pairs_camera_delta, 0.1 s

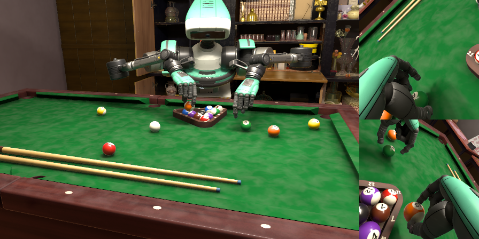R 40 -68 1256, 8 98 19, 53 12 -84, 22, tips 15 20 124, 14 70 125, 7 45 63, -10 42 56, -22 42 51. L 234 -27 1196, -6 94 34, 54 -26 80, 36, tips 15 -11 124, 15 -81 126, 6 -44 74, -10 -40 66, -21 -39 60. Base. Camera 396, -2 -96 -29

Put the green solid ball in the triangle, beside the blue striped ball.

R: position x=+43 y=-10 z=+31 rotation rx=+0.5 ry=-2.4 rz=-0.8 grip=-15 thumb thumb_x=+1 thumb_y=+15 thumb_z=-3 index index_x=+2 index_y=-14 index_z=-3 middle middle_x=+0 middle_y=+0 middle_z=+0 ring ring_x=+0 ring_y=+0 ring_z=+0 little little_x=+0 little_y=+0 little_z=+0 | L: position x=+18 y=+11 z=-17 rotation rx=+7.1 ry=-2.0 rz=+0.9 grip=+1 thumb thumb_x=+0 thumb_y=+0 thumb_z=+0 index index_x=+0 index_y=+0 index_z=+0 middle middle_x=+0 middle_y=+0 middle_z=+0 ring ring_x=+0 ring_y=+0 ring_z=+0 little little_x=+1 little_y=+0 little_z=-1 | base forward=+0 left=+0 turn_left=+0.0
